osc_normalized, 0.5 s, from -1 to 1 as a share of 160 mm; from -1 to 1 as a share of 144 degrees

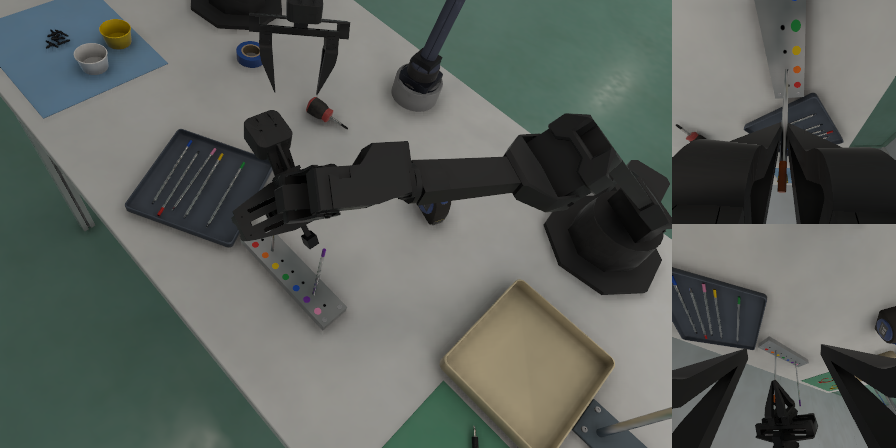R 312 -77 166, 40 37 -84, -68 74 0, 66. L 491 42 121, -15 -47 -87, 96 -28 -1, 4. Camera 785 295 713, -48 -25 -84, -63 77 14

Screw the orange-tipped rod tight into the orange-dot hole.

[0.000, 0.000, 0.000, 0.000, 0.000, 0.000, -1.00, 0.008, 0.003, -0.006, -0.003, 0.004, -0.012, 0.42]
